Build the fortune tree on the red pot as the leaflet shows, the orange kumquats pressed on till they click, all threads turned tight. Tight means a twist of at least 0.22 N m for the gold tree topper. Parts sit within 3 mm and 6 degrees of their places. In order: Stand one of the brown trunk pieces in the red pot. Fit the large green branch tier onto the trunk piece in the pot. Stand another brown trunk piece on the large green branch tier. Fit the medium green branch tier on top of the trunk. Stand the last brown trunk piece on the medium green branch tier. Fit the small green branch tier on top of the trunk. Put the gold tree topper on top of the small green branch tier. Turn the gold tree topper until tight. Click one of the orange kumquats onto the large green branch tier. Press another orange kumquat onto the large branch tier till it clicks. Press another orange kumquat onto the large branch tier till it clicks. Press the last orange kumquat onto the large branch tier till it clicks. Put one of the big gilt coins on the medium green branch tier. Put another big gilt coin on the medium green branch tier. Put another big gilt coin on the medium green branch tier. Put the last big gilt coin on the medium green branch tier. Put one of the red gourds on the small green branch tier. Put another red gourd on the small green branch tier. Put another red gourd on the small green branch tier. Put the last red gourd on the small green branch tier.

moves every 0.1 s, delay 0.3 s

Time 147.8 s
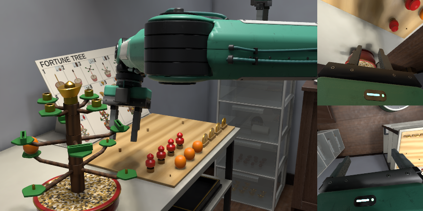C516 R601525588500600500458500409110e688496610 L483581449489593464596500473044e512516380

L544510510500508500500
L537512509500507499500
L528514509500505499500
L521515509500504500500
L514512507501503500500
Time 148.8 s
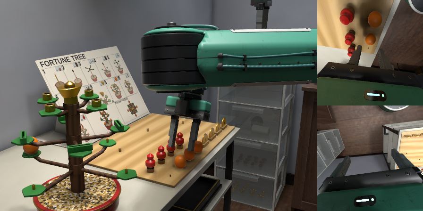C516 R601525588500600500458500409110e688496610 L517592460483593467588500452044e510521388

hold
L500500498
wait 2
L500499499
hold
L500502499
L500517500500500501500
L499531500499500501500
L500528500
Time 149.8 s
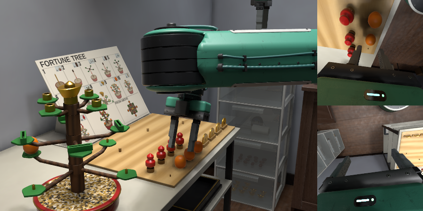C516 R601525588500600500458500409110e688496610 L517592460483593468588500452044e510521388

L500516500
L501506499
hold
hold
L500499499500500500460
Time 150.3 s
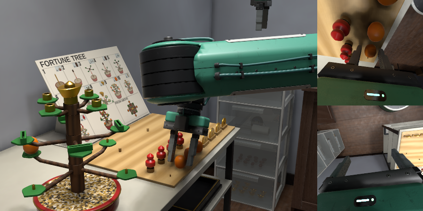C516 R601525588500600500458500409110e688496610 L516603460482592466588500453044e509527391

L500499499500500500460
L500499499500500500468
hold
hold
hold
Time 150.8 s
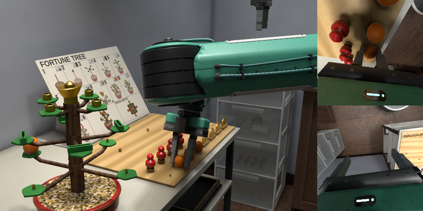C516 R601525588500600500458500409110e688496610 L516603460482592466588500453030e509527391

L501491499
L500482498e500489499
L499474493501501500500e501483491
L496470487501503500500
L487470479500505500500
L478470473499507500500
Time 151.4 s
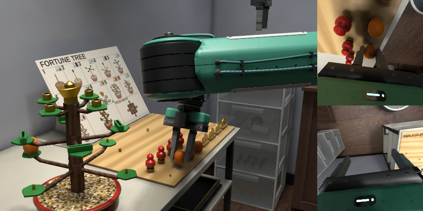C516 R601525588500600500458500409110e688496610 L516599460482592466588500452030e509525390

L469470473500508500500
L464469475500508500500
L463469475500508500500
L463470475500508501500
L463471475500508501500
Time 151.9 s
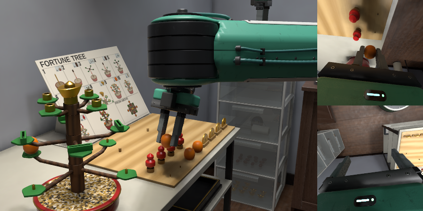C516 R601525588500600500458500409110e688495611 L505582449479593470582500443030e513516376

L464473476499508501500
L467479478499508500500
L470485480500506500500e507495488
L474493483500505500500e506497489
L478498485500504501500e504499493
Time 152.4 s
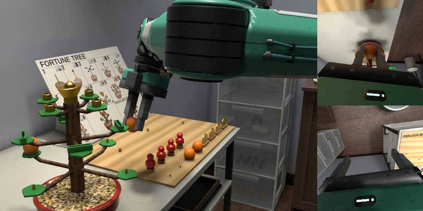C516 R601525588500600500458500409110e688495611 L486567436474593473572500431030e519510361

L484500489500503501500
L489501492
L495501495
L499500498
hold
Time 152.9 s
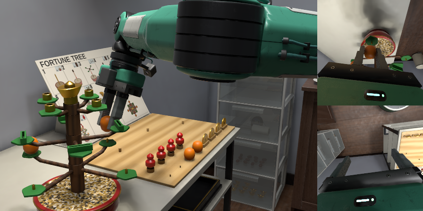C516 R601525588500600500458500409110e688495610 L474565428472593475567500426030e522509355

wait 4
L501499500
hold
hold
hold
L503502498
L505505498
L505506498
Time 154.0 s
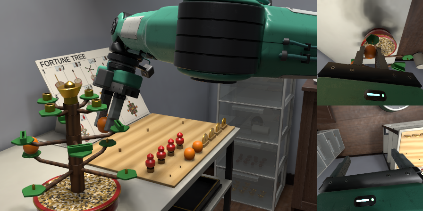C516 R601525588500600500458500409110e688495611 L473565428472593475567500426030e522509355

L503505499
L501506499
L500507500
L501507500
L501507499
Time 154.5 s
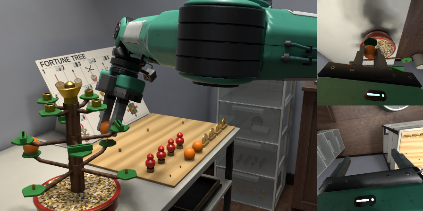C516 R601525588500600500458500409110e688495611 L474568427472593475567500426030e522510354

L501508499
L501509499
L501510499
hold
L501505499
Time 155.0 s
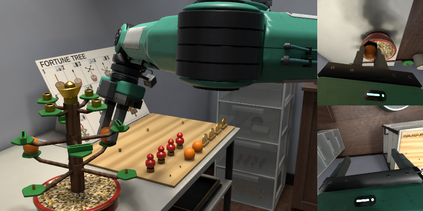C516 R601525588500600500458500409110e688495611 L474571428471592475567501426030e522512354

L501500499
L501498499
L501497499
hold
hold
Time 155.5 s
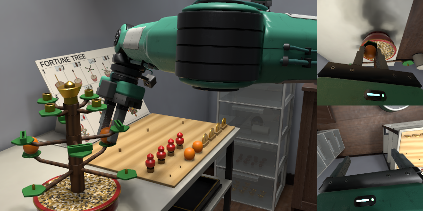C516 R601525588500600500458500409110e688495611 L474571427471592475567500426030e522512355

hold
L501496500500501500518
hold
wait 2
L501501499
hold
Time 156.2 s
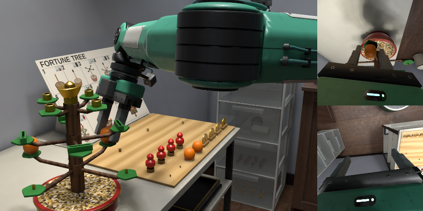C516 R601525588500600500458500409110e688495610 L474570428471592475566500425048e522511354

hold
hold
L508500506501499499500
L516502513502498497500
L524505520504497496500
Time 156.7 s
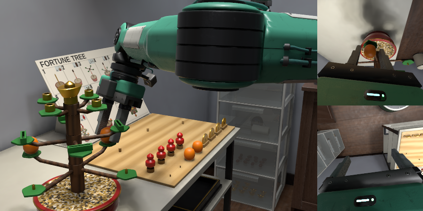C516 R601525588500600500458500409110e688495611 L474571427471593475566500425048e522512354

L529507524506495494500
L537511531509493492500e493503513
L544514536511492489500
L546514537512491488500
L547514538513491489496
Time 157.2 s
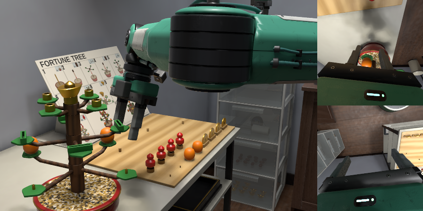C516 R601525588500600500458500409110e688495610 L485573437480596480571500429048e520513358

L547514538514491489500
L545514537514491489500e495513510
L540515534513492491500e495514509
L534516531512493492500e496514510
L526516526510494494500
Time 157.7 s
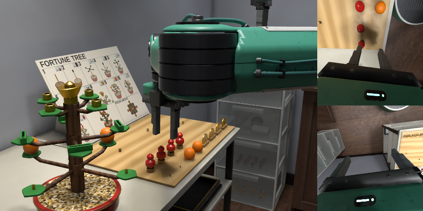C516 R601525588500600500458500409110e688496610 L509581458501600501581500442044e517518364

L519515521509495495500
L512512515507497497500
L508510510504498498500
L504505505502499499500
hold
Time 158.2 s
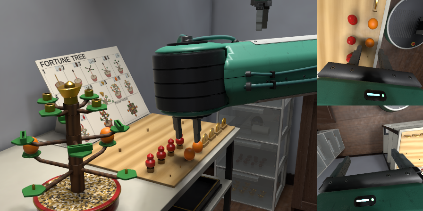C516 R601525588500600500458500409110e688496610 L523590472512597520587500451044e515525369

hold
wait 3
L500499498
hold
L500499499
hold
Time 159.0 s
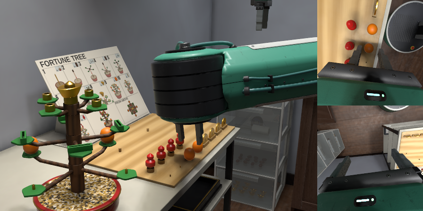C516 R601525588500600500458500409110e688496610 L525592474512597522588500452044e515527370

hold
L500517500
L500533501
L501530500
L500516500
L501505499501499500500
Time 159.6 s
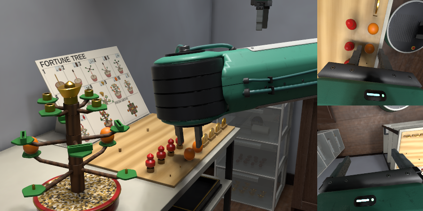C516 R601525588500600500458500409110e688496610 L524596474512597522588500452044e515528370

L501501499
hold
L500500499500500500460
L501499499500500500460
L501499499500500500460
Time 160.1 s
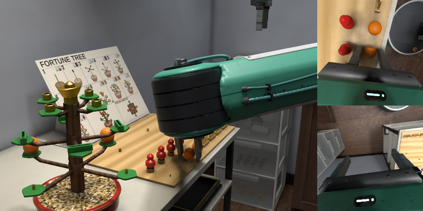C516 R601525588500600500458500409110e688496610 L524603474512596523588500453044e515533370

hold
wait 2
L501491499
L500481498
L498474490
L496471480500498500500e507485479
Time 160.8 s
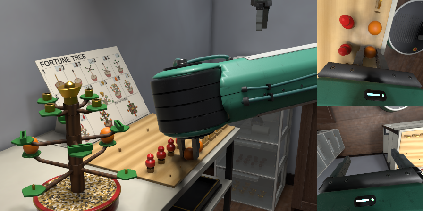C516 R601525588500600500458500409110e688496610 L524603474513597523588500453030e515533370

L494471466500496500500e514484466
L491472455500495500500e521484456
L489474450500495500500
L487474450500495500500
L485474451499495500500
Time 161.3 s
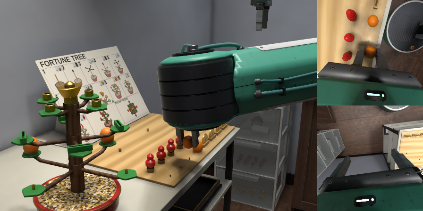C516 R601525588500600500458500409110e688495611 L522590467512597523590500456030e518527361

L484474451499495500500
L484474451500495500500
L485474451500494500500
L485474451499494500500
L485474451499495500500
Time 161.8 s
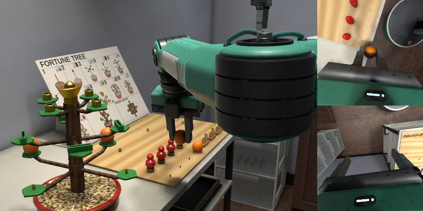C516 R601525588500600500458500409110e688495611 L515576441509597524593500464030e534521337

L484475451500495500500
L483476451500494500500
L481477451499494500500
L479478452499495500500
L475481453499495500500
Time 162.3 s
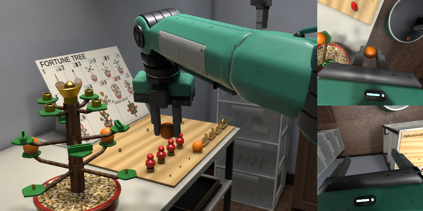C516 R601525588500600500458500409110e688495611 L507563414507596526597500474030e552519322

L471483454500495500500e506504497
L467486456500495500500
L463490458499494500500
L458495463499494500500
L455502468499495501500
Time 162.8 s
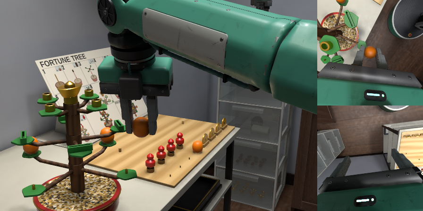C516 R601525588500600500458500409110e688495611 L494552389505596526599500484030e561519316

Re499500500 L453511476499495501500e477495515
L453519485499495501500
L458522495499495501500
L465526503499495501500
L473523507500496501500
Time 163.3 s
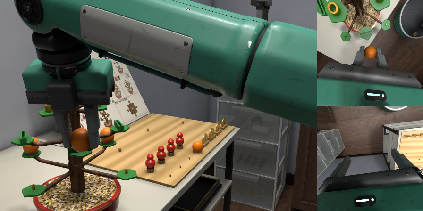C516 R601525588500600500458500409110e688495611 L472552370503596526600499493030e554519320

L480519509500496501500
L487514509
L492510508
L496505505500499500500
hold
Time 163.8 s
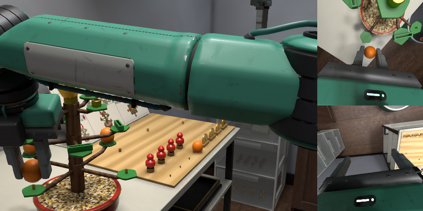C516 R601525588500600500458500409110e688495611 L454564370500596526600499502030e543519329

hold
hold
hold
hold
L502498501
hold
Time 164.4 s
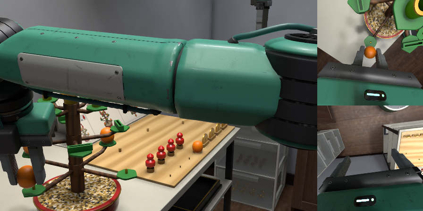C516 R601525588500600500458500409110e688496610 L452567372500596526600499503030e540520331

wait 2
L501499506
L500499512
L500500513
L501501510
L501502506
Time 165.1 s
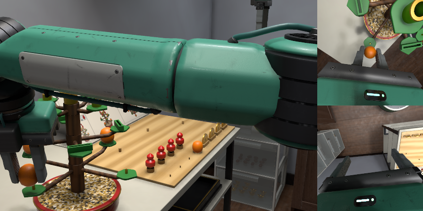C516 R601525588500600500458500409110e688495611 L452567374500596526600499503030e540520331

L501502502
L501504500
L501506500
L501507500
L501507500
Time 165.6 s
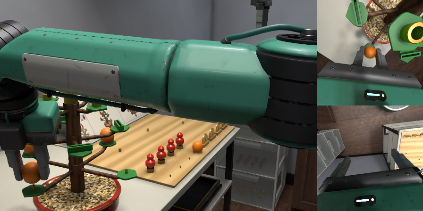C516 R601525588500600500458500409110e688495610 L451568378500597526600499503030e539520332

L502508500
L502508500
L502509500
hold
L502504500
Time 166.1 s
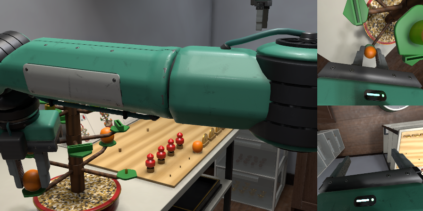C516 R601525588500600500458500409110e688495610 L451571378499596527600500503030e539521332

L502499500
L502497500
L502496500
hold
hold
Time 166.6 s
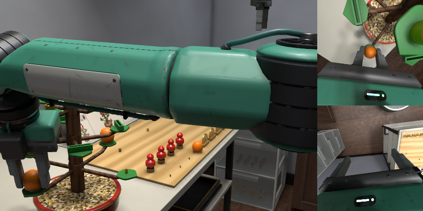C516 R601525588500600500458500409110e688495611 L451571378499596526600500503030e539521332

L502495500500500500518
hold
L501497500
hold
hold
hold
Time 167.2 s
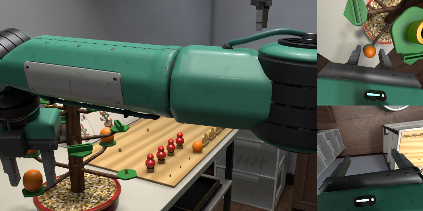C516 R601525588500600500458500409110e688495610 L451570378499596527600500503048e540521332

L502499500
hold
hold
L502492496499502500500
L504485492498503500500
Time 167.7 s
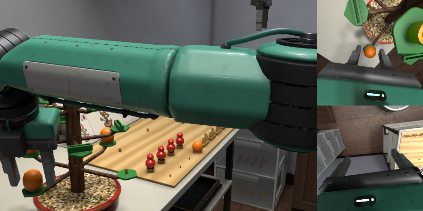C516 R601525588500600500458500409110e688495611 L451570378499596526600500503048e539521332

L507479490498504500500
L511476489498505500500
L519471489497507500500
L528468490496509500500
L539469495495511501500
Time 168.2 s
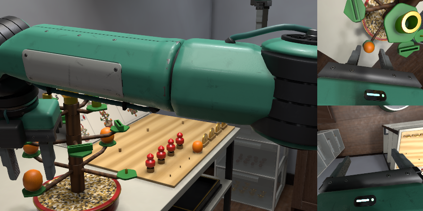C516 R601525588500600500458500409110e688495610 L453565375500597524600500499048e540520331

L546473500495512501500
L551481508494512501500
L552490515494512501500
L550499523495512501500
L546505528495512501500
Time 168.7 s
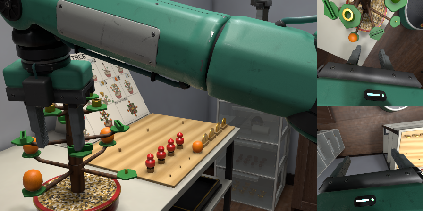C516 R601525588500600500458500409110e688495610 L469550372502599517598501482048e549518324

L541510534495512501500
L536513539495512501500
L529516544495512502500e485497511
L523518547495512502500e477495516
L519518548495512503500e471495521
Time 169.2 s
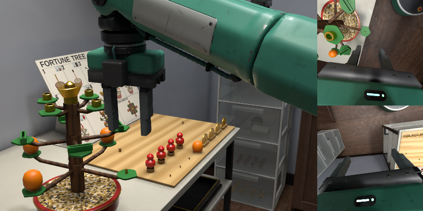C516 R601525588500600500458500409110e688495611 L493550384502600506592501461048e557519319

L517519549495512503496e467495526
L517519549496512503500
L517517548496512504500
L517517548496512504500
L517517548497512504500
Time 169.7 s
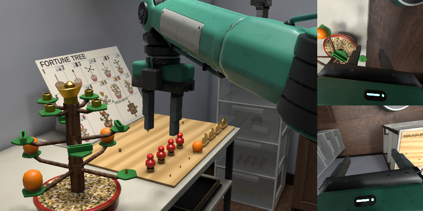C516 R601525588500600500458500409110e688495611 L505560409497600495581500442046e544517327

L517518548497512504500e466499545
L518518548497512505500
L517517548497512505500
L516517548497512505500
L516517548497512505500
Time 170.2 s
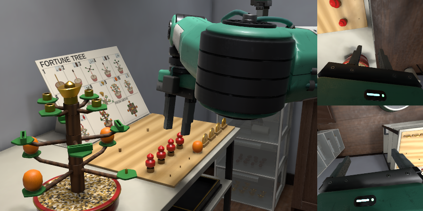C516 R601525588500600500458500409110e688495611 L514570435488599489566500425044e526517348

L516518548497512505500e480503562
L516518547498512505500e484504561
L515517545498511505500
L514515539499510505500
L513516533499509504500
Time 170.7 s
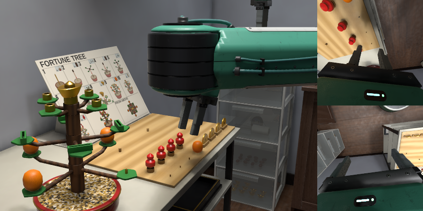C516 R601525588500600500458500409110e688496610 L521578458478597487550500414044e512519379

L511513527499507503500
L509511522500506503500
L506508515500504502500
L504505510500503501500
L503503504
